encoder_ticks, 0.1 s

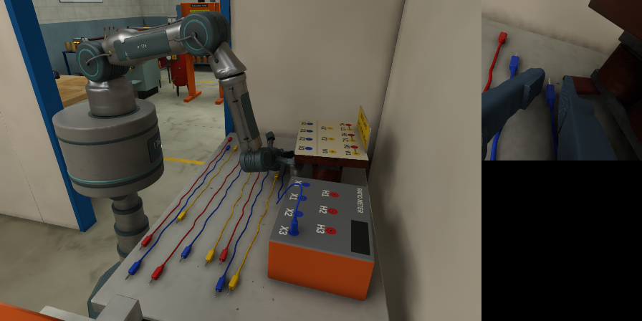R joints 24 72 91 93 69 12, 660 -32 37, 53 79 -32, 84 -53 9, 25. Torso joints 310. Base. Camera 503 -1032 532, -2 89 -46, 100 1 -2
2326,2863,3087,3110,2836,2189,25,310,0,0,2048

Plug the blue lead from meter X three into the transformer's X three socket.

2322,2874,3078,3115,2835,2187,23,310,0,0,2048
